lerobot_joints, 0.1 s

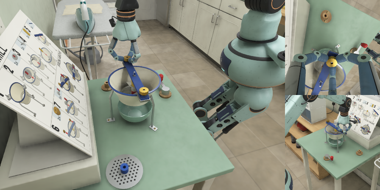R joints -28 39 79 -5 56 -164, 503 281 927, -1 0 -100, -97 -25 0, 21, tips 0 -20 132, 16 9 132, -16 9 131. Torso joints 266. Camera 392 900 1263, 7 -78 -62, -99 -10 2
{"j1.pos": -28.5, "j2.pos": 38.7, "j3.pos": 78.5, "j4.pos": -4.6, "j5.pos": 55.8, "j6.pos": -163.6, "grip.pos": 15, "thumb_x.pos": 0.0, "thumb_y.pos": -20.0, "thumb_z.pos": 132.1, "index_x.pos": 15.6, "index_y.pos": 9.0, "index_z.pos": 131.5, "middle_x.pos": -15.7, "middle_y.pos": 9.1, "middle_z.pos": 131.4, "t1.pos": 266.2}

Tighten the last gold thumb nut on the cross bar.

{"j1.pos": -28.5, "j2.pos": 38.5, "j3.pos": 78.7, "j4.pos": -4.6, "j5.pos": 55.7, "j6.pos": -160.7, "grip.pos": 3, "thumb_x.pos": 0.0, "thumb_y.pos": -8.5, "thumb_z.pos": 124.6, "index_x.pos": 1.7, "index_y.pos": 1.1, "index_z.pos": 121.1, "middle_x.pos": -2.2, "middle_y.pos": 1.1, "middle_z.pos": 121.0, "t1.pos": 266.2}
